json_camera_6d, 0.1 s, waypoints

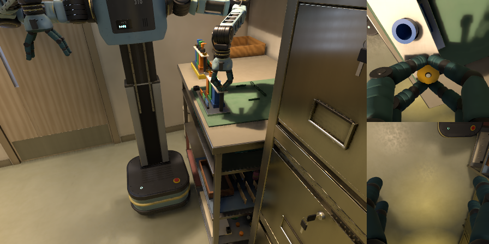R -503 -258 847, 6 85 52, 97 -16 16, 112, tips 19 -66 131, 19 66 131, -19 66 131, -19 -66 131. L 170 -156 1000, 6 85 52, 96 10 -28, 0, tips 19 7 129, 19 -8 130, -19 -6 129, -19 8 129. Base. Camera 1402, -6 -85 -52
{"right": {"position": [-0.503, -0.258, 0.847], "rotation": [-0.223, -0.500, 0.837, 0.973, -0.165, 0.161], "gripper": 0.112, "thumb": [0.019, -0.066, 0.131], "index": [0.019, 0.066, 0.131], "middle": [-0.019, 0.066, 0.131], "ring": [-0.019, -0.066, 0.131]}, "left": {"position": [0.170, -0.156, 1.000], "rotation": [0.287, -0.512, 0.809, 0.956, 0.098, -0.276], "gripper": 0.000, "thumb": [0.019, 0.007, 0.129], "index": [0.019, -0.008, 0.130], "middle": [-0.019, -0.006, 0.129], "ring": [-0.019, 0.008, 0.129]}, "base": [0.000, 0.000, 0.000]}

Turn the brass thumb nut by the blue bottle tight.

{"right": {"position": [-0.503, -0.258, 0.847], "rotation": [-0.223, -0.499, 0.837, 0.973, -0.164, 0.161], "gripper": 0.112, "thumb": [0.019, -0.066, 0.131], "index": [0.019, 0.066, 0.131], "middle": [-0.019, 0.066, 0.131], "ring": [-0.019, -0.066, 0.131]}, "left": {"position": [0.171, -0.155, 0.999], "rotation": [0.884, -0.285, 0.371, 0.465, 0.437, -0.770], "gripper": 0.000, "thumb": [0.018, 0.002, 0.127], "index": [0.019, 0.003, 0.125], "middle": [-0.019, 0.003, 0.125], "ring": [-0.019, -0.002, 0.125]}, "base": [0.000, 0.000, 0.000]}
